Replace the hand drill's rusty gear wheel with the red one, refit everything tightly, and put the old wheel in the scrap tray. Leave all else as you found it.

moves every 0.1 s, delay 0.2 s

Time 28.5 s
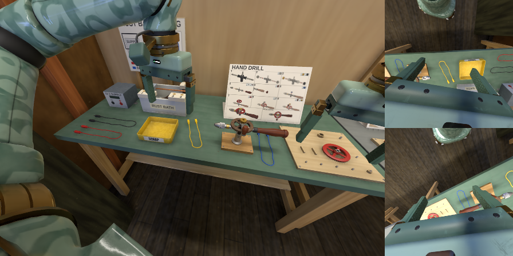C541 R574553297500600500412500547110e613505236 L485547328501600501411500546110e415511322 E528541

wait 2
B502499502
B505499505
R500500500 L500500500 B507498507
B509497508
B512497510
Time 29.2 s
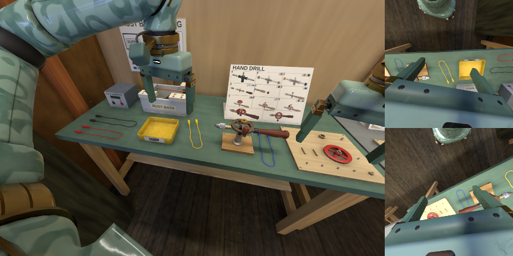C541 R574553297500600500412500547110e613505236 L485547328501600501411500546110e415511322 E528541

B514497513
B515496515
B517495516
B519494518
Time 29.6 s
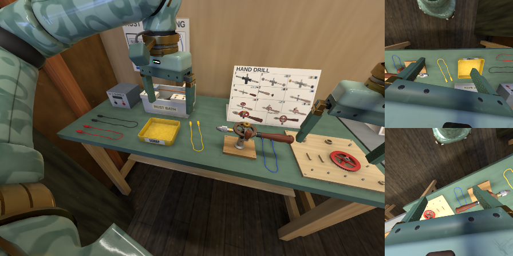C541 R574553297500600500412500547110e613505235 L485547328501600500411500546110e415511322 E528541

B521494520
B523494521
B524494522
B524494522
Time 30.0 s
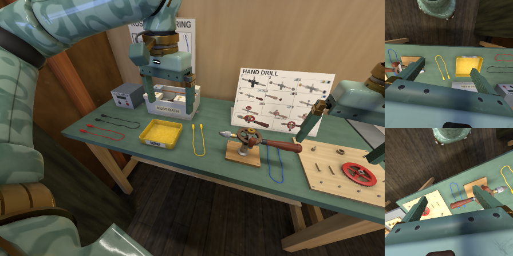C541 R574553297500600500412500547110e613505237 L485547328501600500411500546110e415511322 E528541

R500499499 L500499499 B526493524
B526493525
B526493525
B527493525
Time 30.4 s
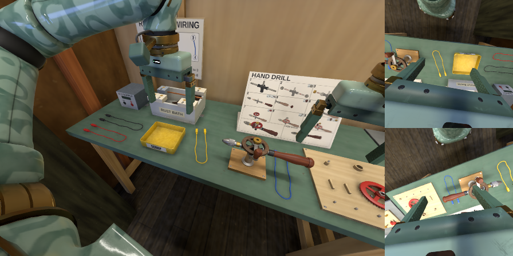C541 R574553297500600500412500547110e612505234 L485547328501600500411500546110e415511322 E528541

B527493525
B527493525
B527493524
B526493524
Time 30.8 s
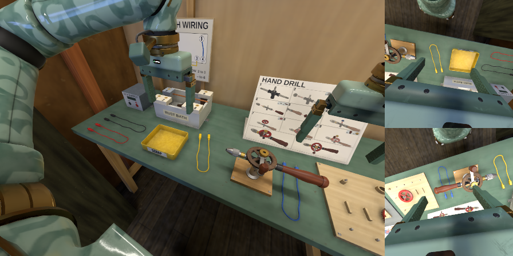C541 R574553297500600500412500547110e612505234 L485547328501600500411500546110e415511322 E528541

B525493523
B524494522
B523494522
B521494520
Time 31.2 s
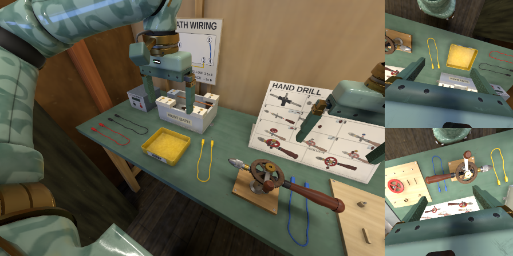C541 R574553297500600500412500547110e612505234 L485547328501600500411500546110e415511322 E528541

B520495519
B518495517
B517495515
B515496514
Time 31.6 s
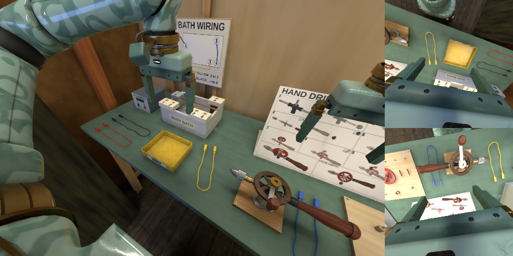C541 R574553297500600500412500547110e613505236 L485547328501600500411500546110e415511322 E528541

B512497512
B510497509
B508498507
B506498505
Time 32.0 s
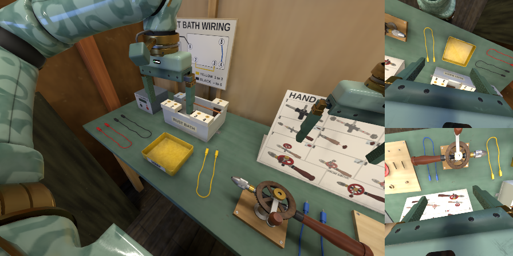C541 R574553297500600500412500547110e613505235 L485547328501600500411500546110e415511322 E528541

B504499503
hold
hold
hold
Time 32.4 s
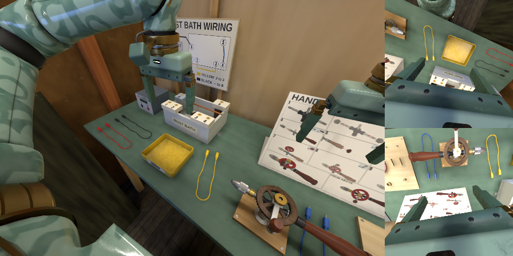C541 R574553297500600500412500547110e613505236 L485547328500600500411500546110e415511322 E528541

hold
hold
hold
hold
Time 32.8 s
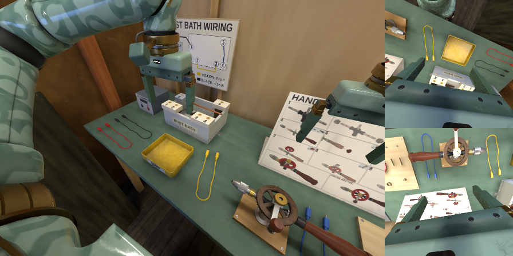C541 R574553297500600500412500547110e613505236 L485547328501600500411500546110e415511322 E528541

E488501
E462503
E428505
E399507
E384509
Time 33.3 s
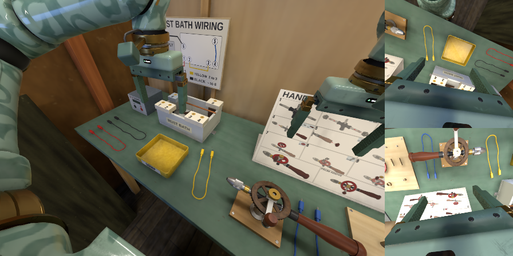C541 R568553303500600500408500539110e612505246 L477547327501600500408500538110e408510315 E523541

E388509
E411507
E446504
hold
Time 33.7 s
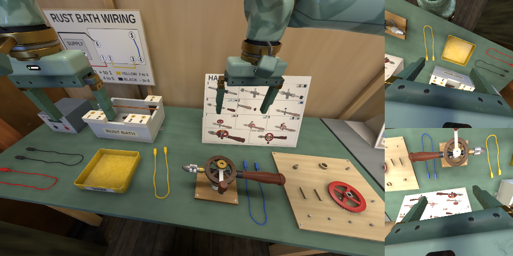C543 R528552326500600500400500493110e593504295 L436546306500600501400500492110e380510264 E496543

hold
hold
hold
hold
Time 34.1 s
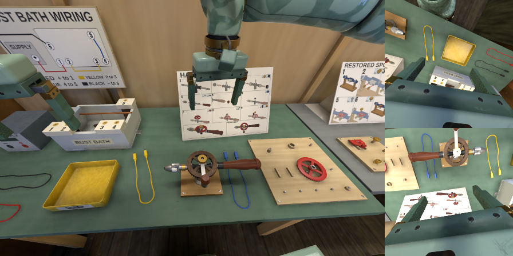C544 R515552329500600500402500480110e583504307 L426546297500600501402500479110e376510248 E489544

hold
R499502496500519500460
R498505493500538500460
R497507490500550500460
R497507489500556500471
R497507489500558500500
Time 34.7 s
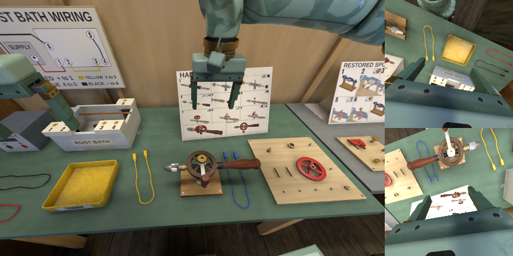C544 R514553327500600500400500507074e583505307 L426546297500600501402500479110e376510247 E488544

R497508489500559500500
R496508489500559501500
R496508489500560501500
R497507489500559500500
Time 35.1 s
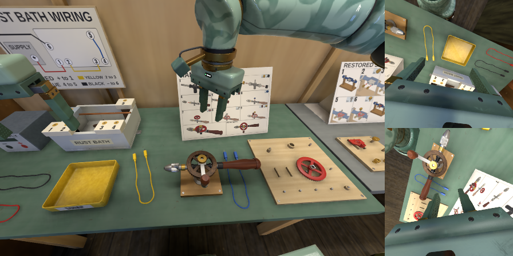C544 R513556323501600500440501580045e583508309 L426546297500600501402500479110e376510248 E488544

R497507489500559500500
R496507489500560500500
R496508489500559500500
R497508489500559500500
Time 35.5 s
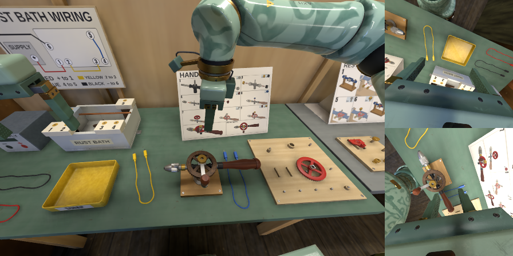C544 R511559319500600500513500599045e583513311 L426546297500600501402500479110e376510247 E488544

R497507489500560500500
R496507489500559501500
R496508489500559501500
R497508489499560500500
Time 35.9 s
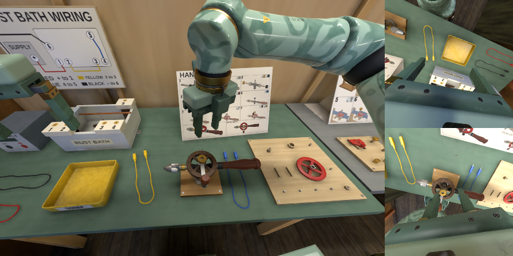C544 R510563314500600500585500553045e581518313 L426546297500600501402500479110e376510247 E488544

R497508489499560500500
R496508489500559500500
R496508489500559500500e492520505
R497507489499559500500e491523505
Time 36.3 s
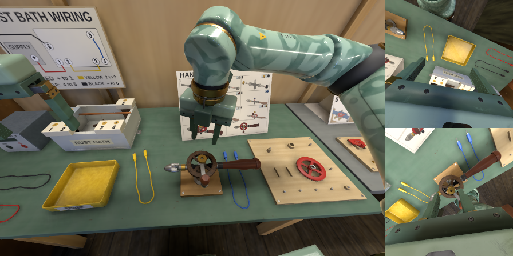C544 R508567309500600500590500457045e579525315 L426546297500600501402500479110e376510247 E488544

R497507489499558500500
R497507491500550500500
R497505493500539500500
R499502495500522500500
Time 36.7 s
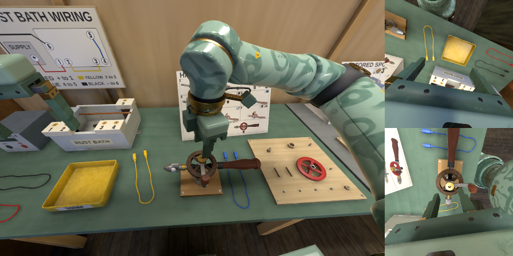C544 R507570305500600500525500403045e576534317 L426546297500600501402500479110e376510247 E488544

R500501498500508500500
hold
hold
hold
